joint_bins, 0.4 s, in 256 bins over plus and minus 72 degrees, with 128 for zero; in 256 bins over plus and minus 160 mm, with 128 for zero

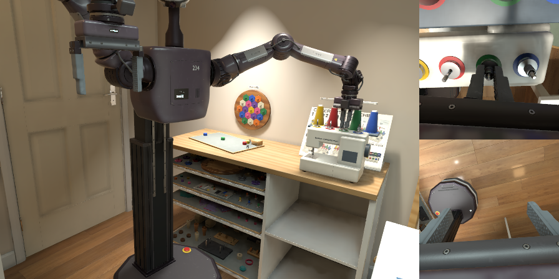R joints -2 143 5 96 -84 53 103, 399 -433 1201, 0 0 -100, 0 -100 0, 110. L joints -50 134 1 53 -54 55 5, 491 636 1005, 0 0 -100, 100 2 0, 13. Torso joints 717. Base. Camera 959 -711 1251, -68 69 -25, 71 71 3

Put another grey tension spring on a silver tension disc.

128 128 128 128 128 128 128 255 127 128 129 128 129 127 129 59 128 128 128 128
